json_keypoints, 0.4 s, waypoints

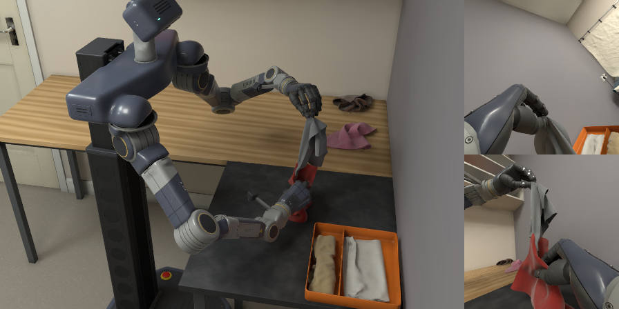R 476 125 101, -5 94 -34, 68 28 68, 0, tips 15 40 126, 22 51 126, 5 49 126, -12 47 122, -28 49 110. L 491 148 356, 51 -64 -57, -41 40 -82, 0, tips 12 -39 124, 20 -51 125, 5 -52 124, -12 -48 121, -28 -50 110. Base. Camera 689 -1295 1129, -25 81 -54, 96 29 -1
{"right": {"points": [481.4, 12.2, 141.6, 469.1, 122.3, 94.4, 482.7, 127.8, 108.0], "thumb": [14.6, 39.5, 125.6], "index": [21.9, 50.9, 125.8], "middle": [5.1, 49.4, 125.9], "ring": [-12.2, 47.1, 121.6], "little": [-27.6, 49.1, 109.6]}, "left": {"points": [429.2, 224.6, 425.0, 486.8, 152.2, 348.0, 495.0, 144.1, 364.4], "thumb": [11.6, -38.5, 124.1], "index": [20.3, -51.2, 124.7], "middle": [4.7, -52.1, 124.4], "ring": [-12.1, -47.9, 121.1], "little": [-27.7, -50.4, 109.6]}, "base": [0.0, 0.0, 0.000]}

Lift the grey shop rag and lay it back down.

{"right": {"points": [480.7, 12.7, 137.7, 468.5, 122.5, 89.8, 482.0, 128.1, 103.4], "thumb": [18.0, 67.1, 114.0], "index": [19.5, 34.9, 119.9], "middle": [4.9, 42.1, 122.3], "little": [-27.7, 49.5, 109.6]}, "left": {"points": [429.1, 225.6, 433.6, 486.8, 153.0, 356.7, 495.0, 145.0, 373.1], "thumb": [17.8, -61.9, 114.8], "index": [19.7, -41.6, 120.5], "middle": [4.8, -48.1, 122.3], "ring": [-12.1, -47.8, 121.1], "little": [-27.7, -50.3, 109.5]}, "base": [0.1, 0.0, 0.000]}
